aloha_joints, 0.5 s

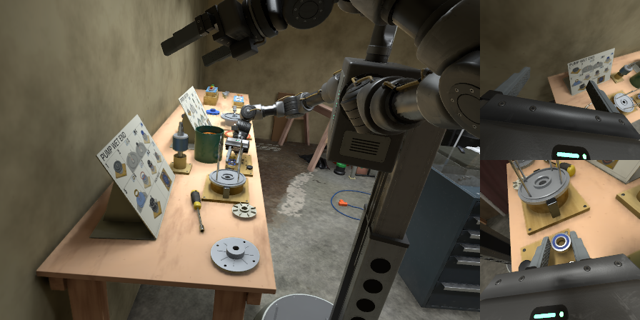R joints 49 42 -61 71 -66 28 -166, 516 -218 38, -6 83 -55, 100 7 0, 39. L joints 49 109 -2 133 -65 7 -58, 413 482 537, 87 -6 -50, -17 -97 -17, 110. Torso joints 846. Base. Camera 179 981 575, 23 -89 -39, -95 -29 10
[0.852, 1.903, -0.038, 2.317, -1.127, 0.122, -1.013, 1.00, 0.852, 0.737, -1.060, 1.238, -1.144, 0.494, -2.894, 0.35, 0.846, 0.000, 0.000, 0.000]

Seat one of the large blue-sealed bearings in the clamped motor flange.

[0.858, 1.901, -0.043, 2.318, -1.129, 0.121, -1.014, 1.00, 1.014, 0.771, -1.113, 1.423, -1.194, 0.533, -2.738, 0.26, 0.847, 0.000, 0.000, 0.000]
